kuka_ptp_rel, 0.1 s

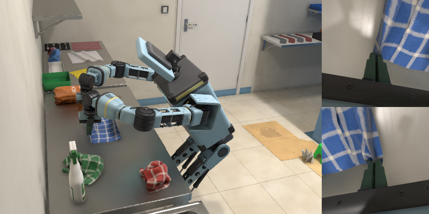R joints 131 21 -90 71 92 -92 -41, 631 -125 962, 11 -1 -99, 99 2 11, 2. L joints 131 19 -91 69 -85 89 -40, 635 107 963, 11 -5 -99, -99 -1 -11, 2. Torso joints 350. Base. Camera 737 1601 1887, -28 -84 -46, -95 30 3

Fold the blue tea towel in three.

R: PTP_REL {A1 0.96, A2 2.09, A3 -0.35, A4 5.32, A5 -0.67, A6 0.97, A7 3.22}
R: GRIP(1.6)
L: PTP_REL {A1 0.66, A2 2.06, A3 0.07, A4 5.17, A5 -1.23, A6 -1.00, A7 3.11}
L: GRIP(1.3)
SET_torso({t1 -1.0})
